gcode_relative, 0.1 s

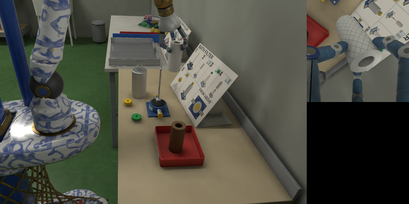R 552 145 356, 36 12 -93, 87 31 38, 48, tips 0 -27 144, 33 17 146, -29 15 145. Base. Camera 271 -787 691, 18 82 -54, 98 -18 6

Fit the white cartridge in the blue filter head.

G91 G1 X-10.9 Y13.5 Z0.2 A0.1 B-0.2 C1.2 S33.4
M100 (thumb) 0.0 -1.0 1.0
M100 (middle) 0.0 1.1 1.0
